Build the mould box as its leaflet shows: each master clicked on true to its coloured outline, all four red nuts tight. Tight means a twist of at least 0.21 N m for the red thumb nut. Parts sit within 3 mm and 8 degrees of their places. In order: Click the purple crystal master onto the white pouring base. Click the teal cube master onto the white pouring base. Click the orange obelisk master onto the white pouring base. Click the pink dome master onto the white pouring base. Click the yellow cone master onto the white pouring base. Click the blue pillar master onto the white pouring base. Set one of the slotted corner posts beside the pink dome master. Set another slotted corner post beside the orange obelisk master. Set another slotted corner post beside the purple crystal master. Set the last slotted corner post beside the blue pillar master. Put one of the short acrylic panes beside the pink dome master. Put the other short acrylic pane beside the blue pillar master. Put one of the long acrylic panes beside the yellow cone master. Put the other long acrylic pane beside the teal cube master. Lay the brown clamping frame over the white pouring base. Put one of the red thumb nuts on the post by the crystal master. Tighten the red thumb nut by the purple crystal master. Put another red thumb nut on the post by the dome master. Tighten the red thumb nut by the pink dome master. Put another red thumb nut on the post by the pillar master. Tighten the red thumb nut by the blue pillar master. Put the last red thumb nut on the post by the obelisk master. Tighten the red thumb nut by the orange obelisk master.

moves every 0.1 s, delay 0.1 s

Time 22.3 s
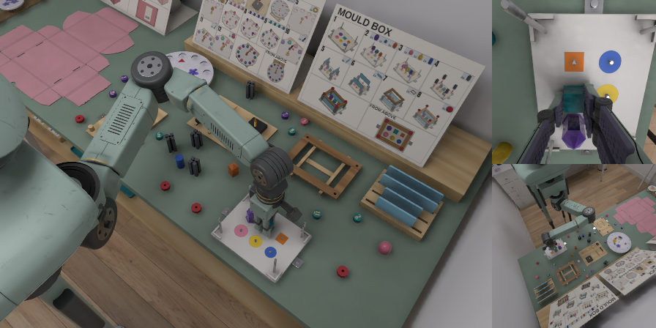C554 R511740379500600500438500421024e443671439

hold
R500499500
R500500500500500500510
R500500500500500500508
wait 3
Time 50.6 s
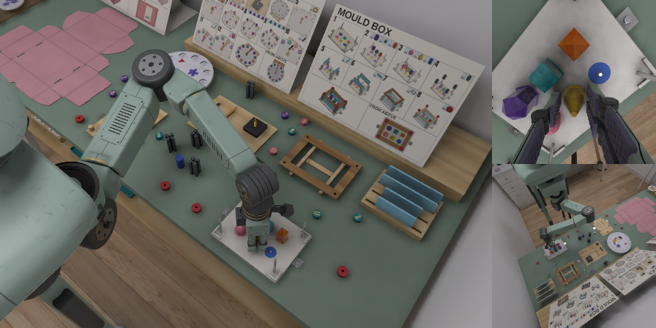C554 R503741369500600500511500401035e445669437

R500500500
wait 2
R500487500
R500473500
R500461500
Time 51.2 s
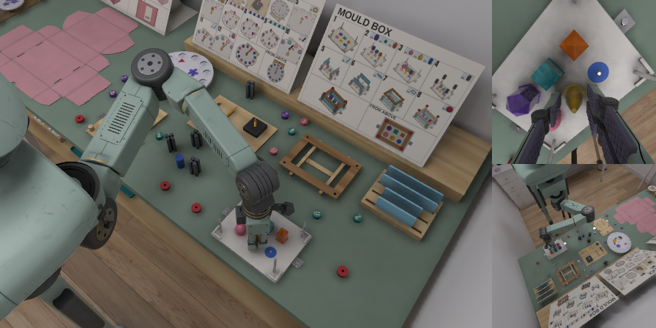C554 R503738369500600500511500401035e444668437

R498455502500500500509
R488461514500501501500
R476474528500503501500e461500512
R468487536500504500500
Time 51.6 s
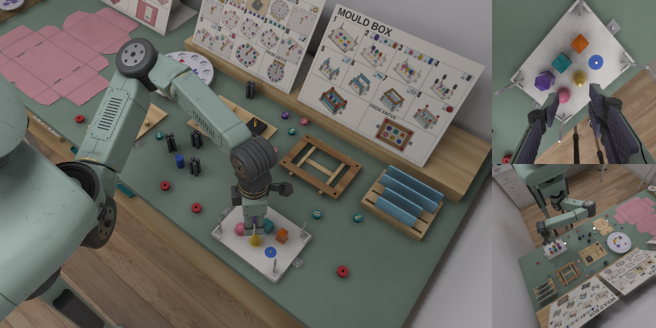C554 R500721373500600500510500401044e439661437

R465496539500505500500
R464501541500505501500
R464502541500504501500
R464502541500504501500
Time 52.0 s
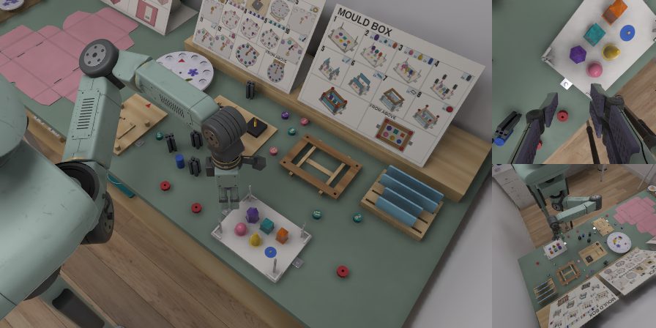C554 R485719390501600500503500400044e415666443

R465502540500505501500
R464502541501505501500e443511491
R465503540501504501500e444502485
R465502540500504501500e446503482
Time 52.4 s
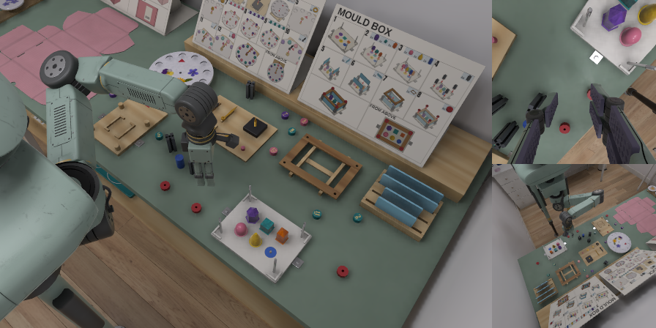C554 R470720407501600500497500400044e390673441

R466502539500504501500e450496478
R465505541501504500500e453500476
R466508539501504500500
R474512528500505501500
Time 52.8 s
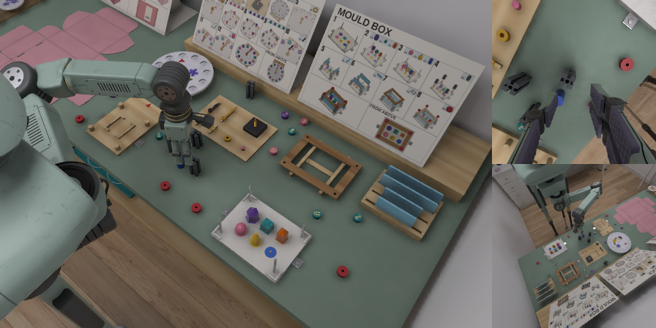C554 R455721424501600500491500400044e368673432

R483516519500504501500
R493511509
R498504502501501500500
hold
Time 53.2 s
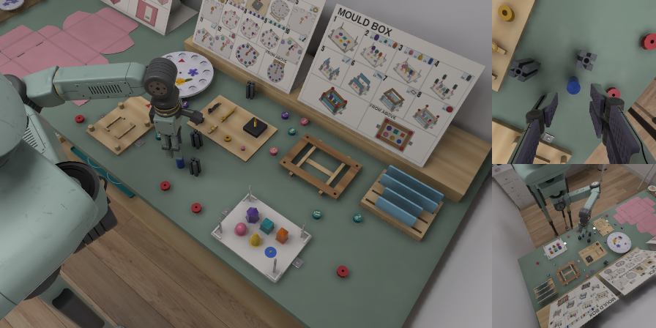C554 R448726431500600499486499401044e359679428

hold
R501512500
R501524500
R501528500
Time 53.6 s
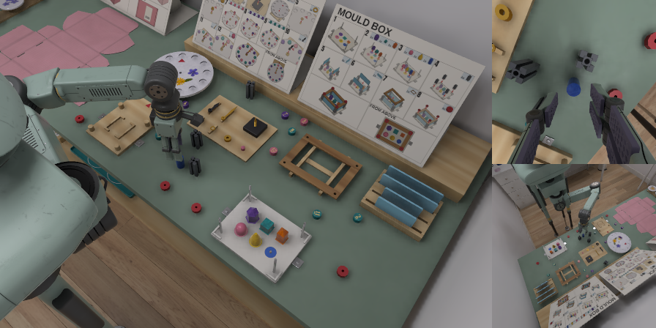C554 R449730431500600500486500401044e359680428

R501527500
R501521500
R500513500
R500506499
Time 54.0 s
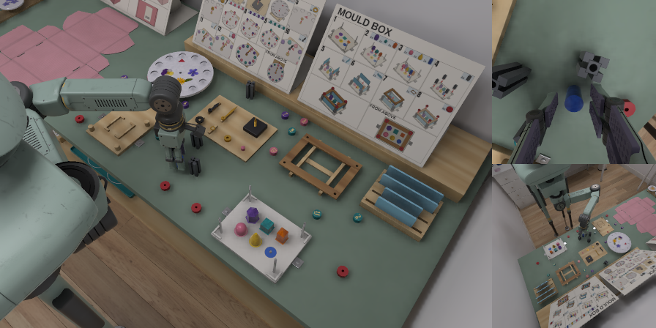C554 R449740431500600500486500401044e359686428

hold
R500500500
R500500501500500500460
R500500500500500500460
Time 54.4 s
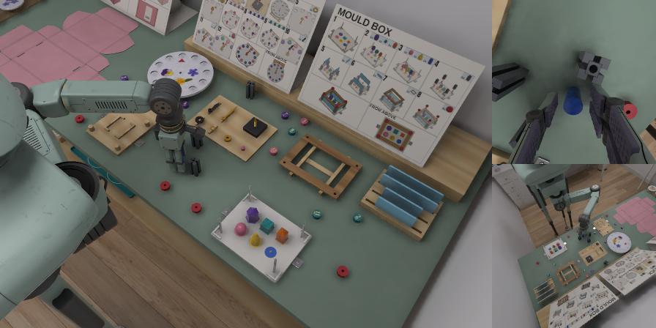C554 R449741431500600500486500401044e359686428

R500500500500500500460
R500500500500500500463
hold
hold
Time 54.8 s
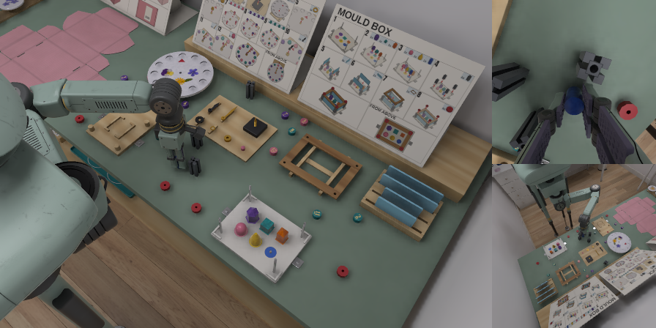C554 R449741431500600500486500401023e359686428

hold
hold
hold
hold
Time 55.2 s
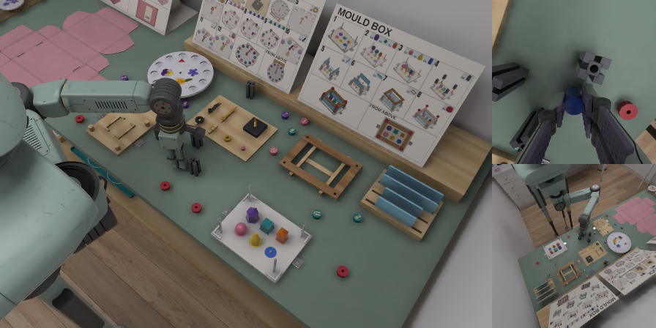C554 R449741431500600500486500401022e359686428

R500487500
R500473500
R500463500
R502461497
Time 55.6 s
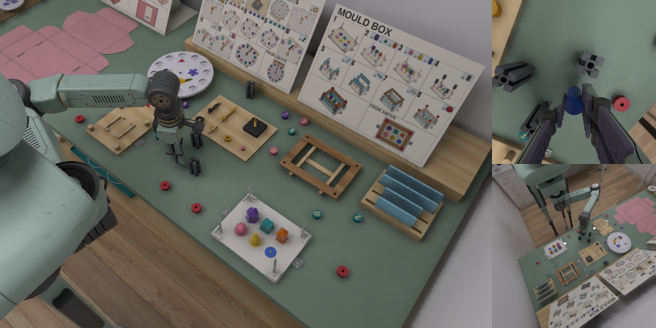C554 R449733431500600500486500401022e359683428

R514466485
R527474471
R535486463
R537495460
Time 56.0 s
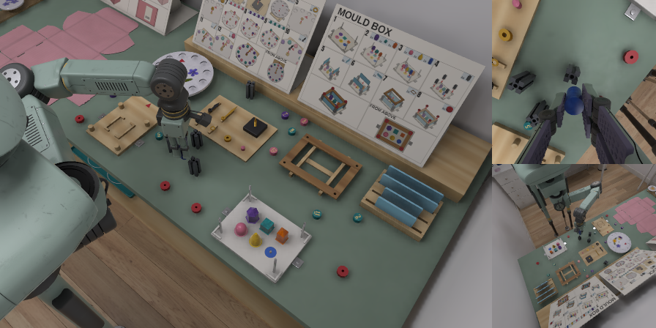C554 R457720422500600501486501401022e366673431

R538499459
R538501458
R538501458
R538501458e559487508
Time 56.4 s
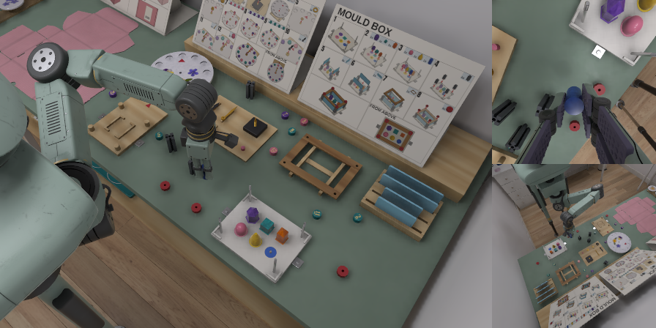C554 R473719405499600501486500401022e387665438

R538500458
R539501458e562490500
R539501458e567504499
R539501458e566507495
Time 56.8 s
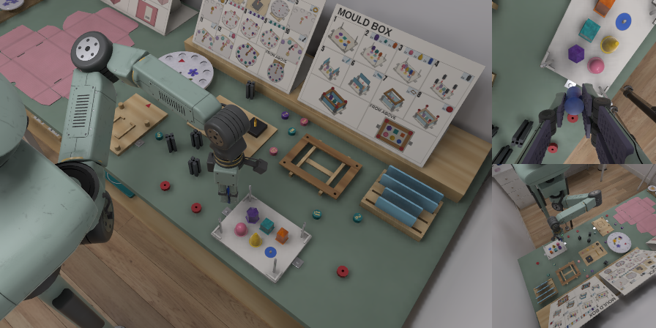C554 R490719387499600500486500401022e414659440

R538502459e560499488
R539503458e558494482
R537511460e554498480
R532520466
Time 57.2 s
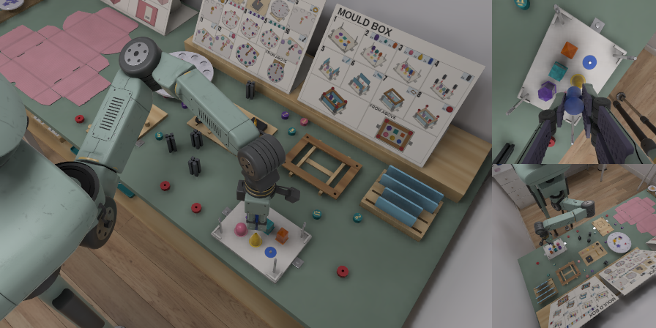C554 R506721369499600500486500401022e441659435

R519529480
R507532493
R500523500
R500513501
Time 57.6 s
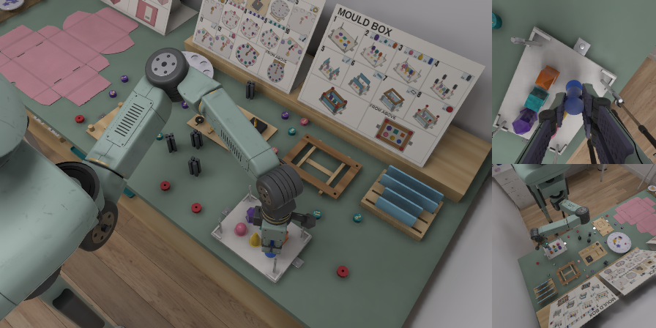C554 R513732362500600500486500401022e455662430

hold
hold
hold
R499503500
R499507500
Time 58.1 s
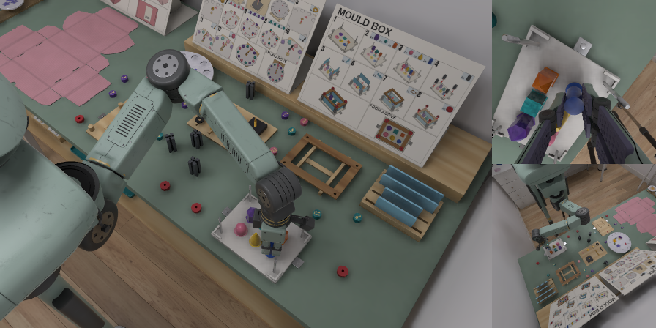C554 R513734362500600500486500401022e455664431

R500509500
R500509500
R500510500
R500510500
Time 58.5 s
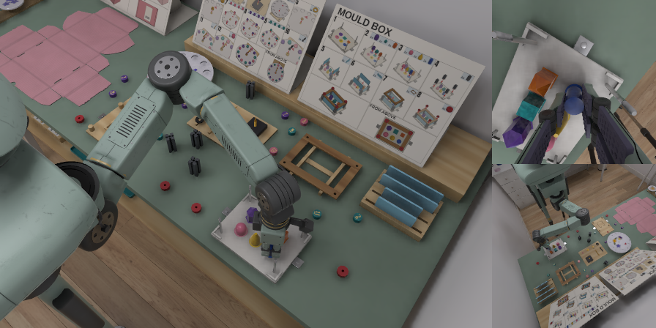C554 R513737362500600500486500401022e456665431

R500511500
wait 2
R500504500
R500499500
R500497500
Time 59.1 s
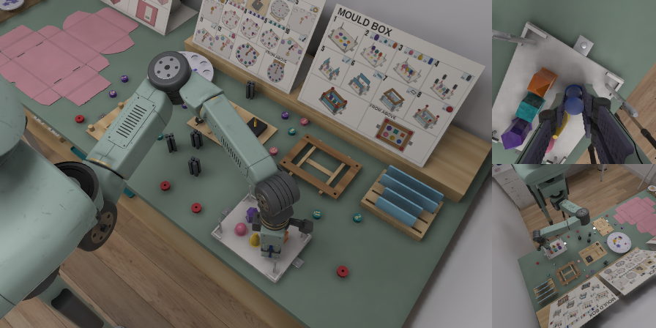C554 R513738362500600500486500401022e456665431

hold
hold
R500499500
R500500500500500500510
R500500500500500500509
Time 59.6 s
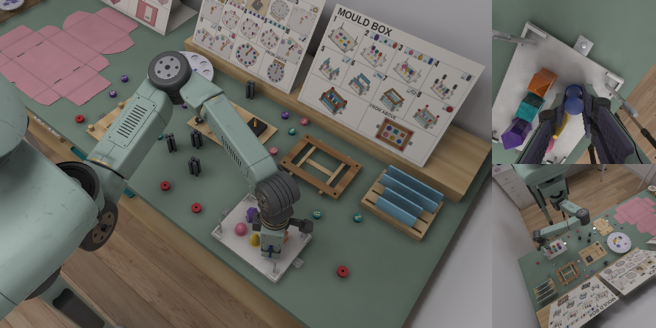C554 R513738362500600500486500401022e456665431

hold
hold
hold
hold
R500488500
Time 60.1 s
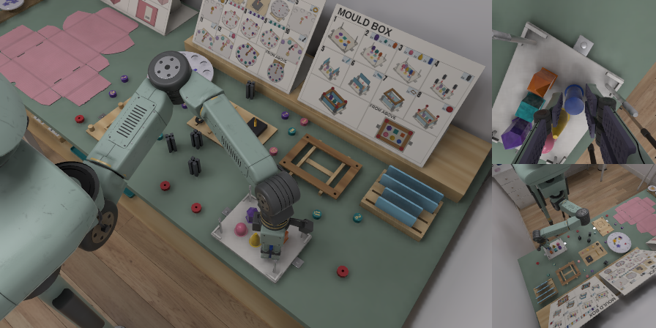C554 R513738362500600500486500401031e456665431

R500475500
R500470500
R500471500e497492498
R501471500e501504501
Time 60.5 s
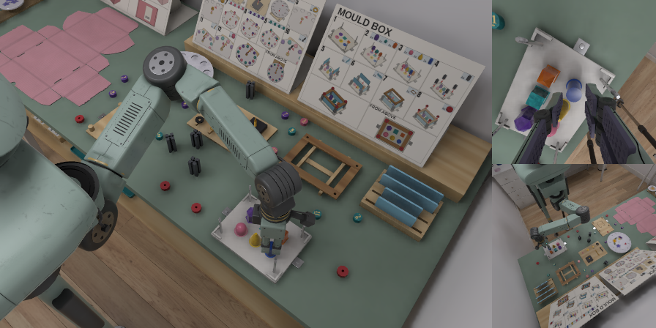C554 R513728362500600500486500401031e454661430

R498472503500499500513e499506503
R487476516500497500500e481500510
R474482530500495501500e462498517
R467492538500495501500e452502520
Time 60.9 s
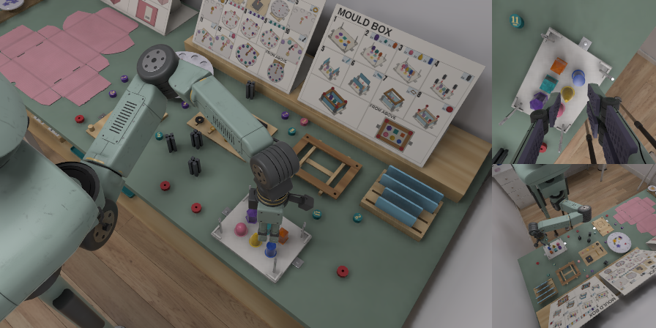C554 R509716366501600500489500401040e451661432

R465501541500494500500e446507520
R465506543500494500500e443511518
R465506541500494501500e445512513
R464507542500494501500e443514509
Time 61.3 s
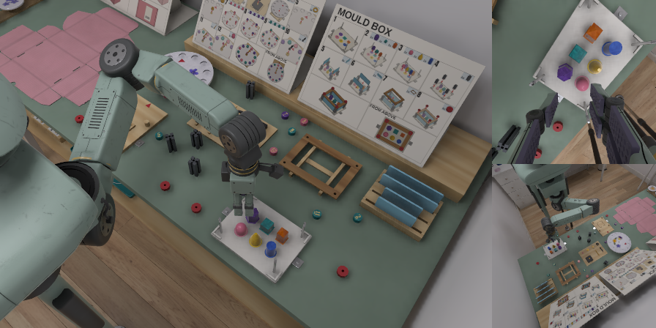C554 R494716384501600499497499400044e428664441

R465507541501494501500e444514505
R465507541501494501500e444515501
R464506542500494501500
R465506542500494501500
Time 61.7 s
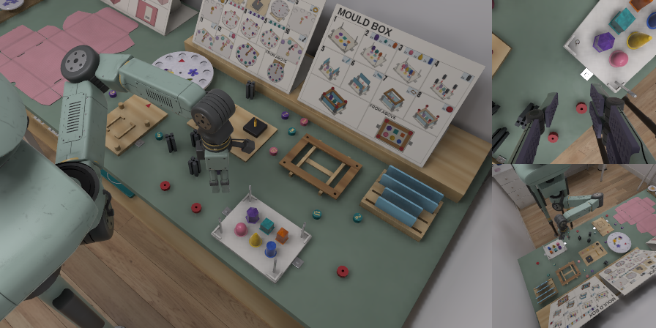C554 R479719402500600500506500400044e403671443

R466506541501494501500e443498485
R466507540501494500500e446495480
R464506542501494500500
R465506542500494500500
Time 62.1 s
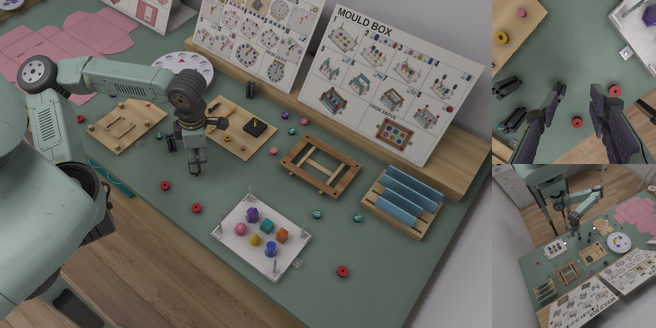C554 R464722419501600500515500401044e378673437

R466506541500494501500
R465507541500494501500e466495477
R465507541500494501500e470491477
R471505534501494500500
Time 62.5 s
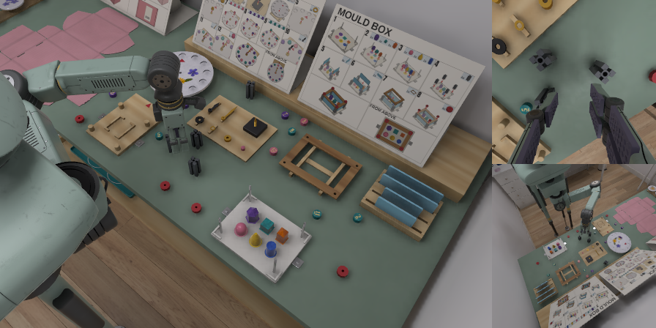C554 R448725437500600499524499403044e361676428

R480504525501495500500
R490502513501497501500
R497500505
R500500501
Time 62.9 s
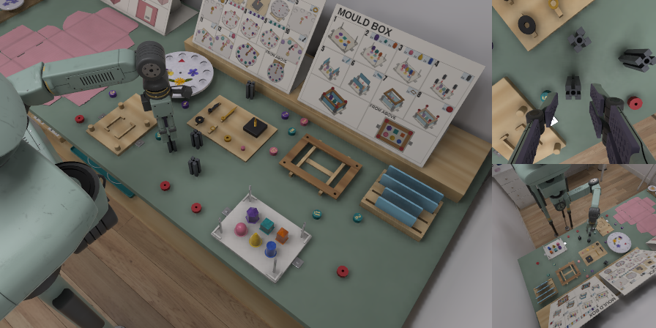C554 R441726446500600500530500404044e354676423

hold
R500501500
R501508500
R501516500500499500500
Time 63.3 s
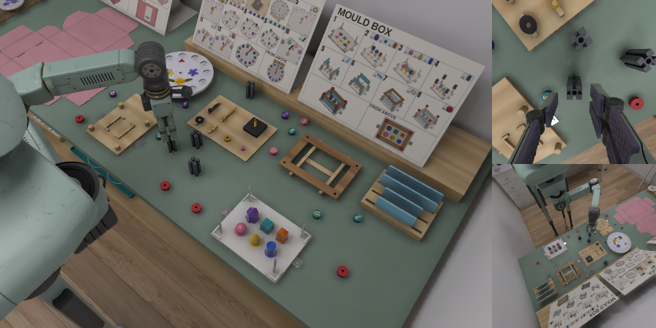C554 R441727446500600500530500404044e354676423

R501519500
R500519500
R501516499
R500511500
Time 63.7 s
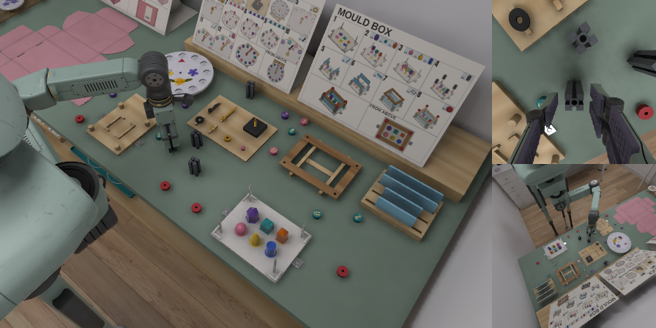C554 R441735446500600500530500405044e354680424

R500505500
hold
R500500500
R500500500500499499460
R500500500500499499460
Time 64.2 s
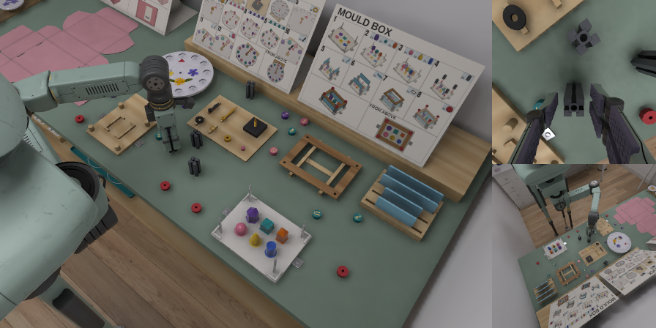C554 R441737446500600500530500405044e354681424

R500500500500500500460
R500500500500500500461
R500500500500500500500
hold
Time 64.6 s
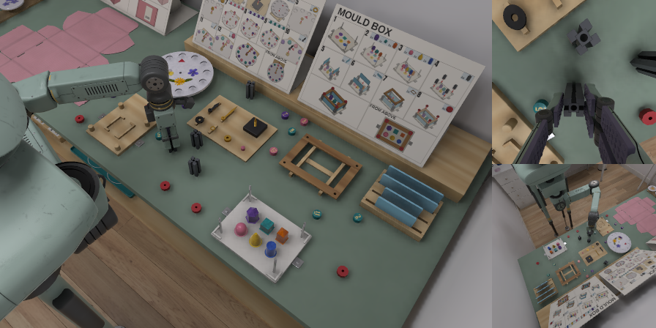C554 R441737446500600500531500405024e354681423

hold
hold
hold
hold
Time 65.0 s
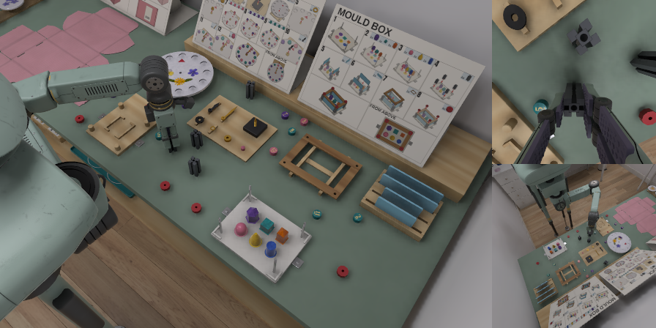C554 R441737446500600500531500405024e354681423

R500488500
R500476500
R500476500
R501483498500501500500
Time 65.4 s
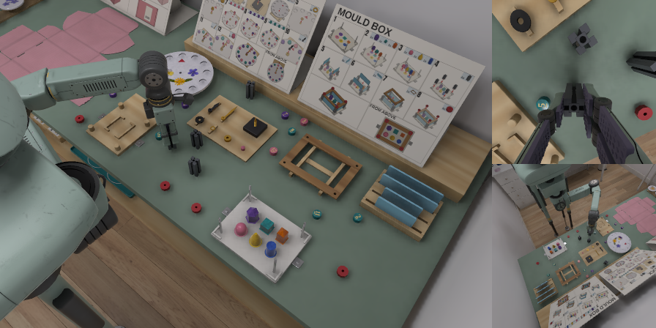C554 R441732446500600500531500405023e354679423

R508480485500507500500
R516475471500513501500
R522477461500516501500
R525483457499517500500
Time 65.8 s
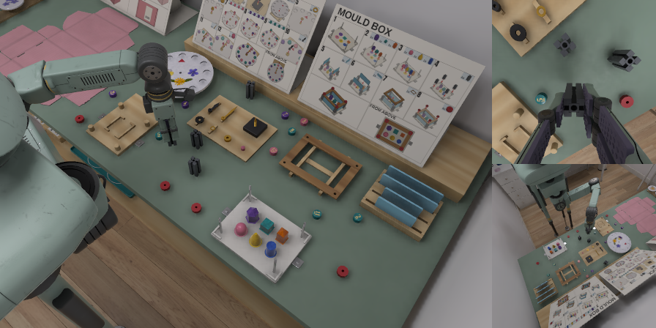C554 R444722440500600501522501402023e356674424

R525488456499517500500
R525489455499517500500
R525489454499516500500
R525490455499516500500
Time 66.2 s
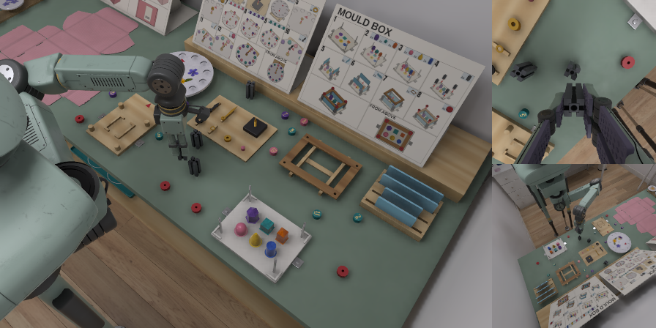C554 R455716421500600501496501400023e367668430

R525490455499516500500
R526490454499517499500
R526490455499517499500
R526489454499517500500
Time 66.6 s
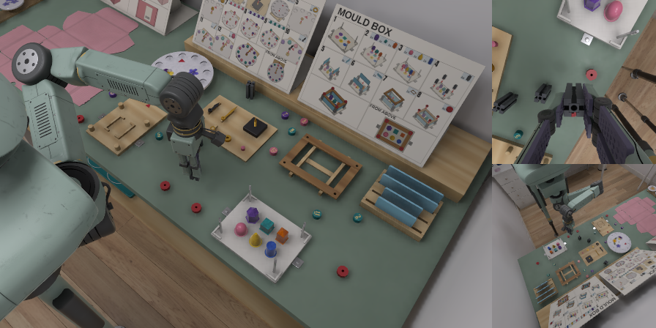C554 R466711402500600501473501404023e383661436

R526490454499516500500
R525493456499516500500e559494505
R521499464499516499500e555510507
R516505473499515499500e543513505
